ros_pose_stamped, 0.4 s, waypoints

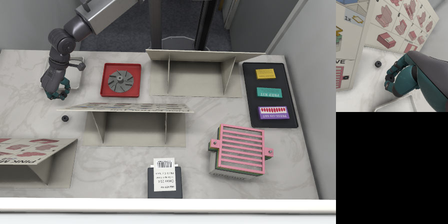R 596 -547 86, 0 -1 -100, 77 -64 0, 17, tips 15 30 122, 23 61 122, 6 65 123, -8 28 66, -16 31 58. Base. Camera 1035 -163 902, -40 4 -92, 4 100 3
pose: {position: {x: 0.5959, y: -0.5465, z: 0.0863}, orientation: {x: 0.906, y: 0.423, z: -0.003, w: 0.002}}
gripper: {position: 0.0174}
thumb: {thumb_x: 0.0153, thumb_y: 0.0305, thumb_z: 0.1217}
index: {index_x: 0.0233, index_y: 0.0606, index_z: 0.1225}
middle: {middle_x: 0.0060, middle_y: 0.0652, middle_z: 0.1226}
ring: {ring_x: -0.0079, ring_y: 0.0284, ring_z: 0.0664}
little: {little_x: -0.0162, little_y: 0.0307, little_z: 0.0576}
base: {forward: 0.0000, left: 0.0000, turn_left: 0.000}

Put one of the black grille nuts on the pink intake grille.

pose: {position: {x: 0.6155, y: -0.4790, z: 0.1542}, orientation: {x: 0.908, y: 0.419, z: -0.003, w: 0.000}}
gripper: {position: 0.0019}
thumb: {thumb_x: 0.0160, thumb_y: 0.0446, thumb_z: 0.1167}
index: {index_x: 0.0233, index_y: 0.0560, index_z: 0.1215}
middle: {middle_x: 0.0060, middle_y: 0.0577, middle_z: 0.1197}
ring: {ring_x: -0.0078, ring_y: 0.0293, ring_z: 0.0632}
little: {little_x: -0.0160, little_y: 0.0312, little_z: 0.0576}
base: {forward: 0.0001, left: -0.0003, turn_left: 0.000}
